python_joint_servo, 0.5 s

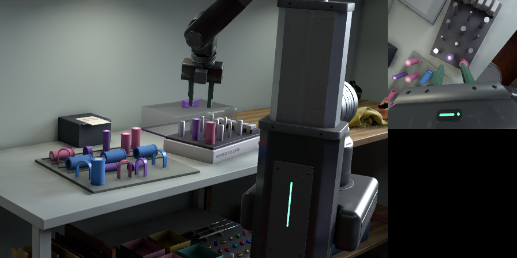R joints -80 25 109 -22 39 80, 245 387 166, 26 11 -96, 28 -96 -4, 40. Torso joints 417. Base. Camera -1404 -274 514, 90 37 -23, 39 -92 6
arm.servo_j([-1.390, 0.436, 1.899, -0.382, 0.680, 1.394])
arm.gripper.move(0.040)
torso.move(0.417)
base.move(0.000, 0.000, 0.000)

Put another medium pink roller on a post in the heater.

arm.servo_j([-1.474, 0.669, 1.602, -0.347, 0.785, 1.424])
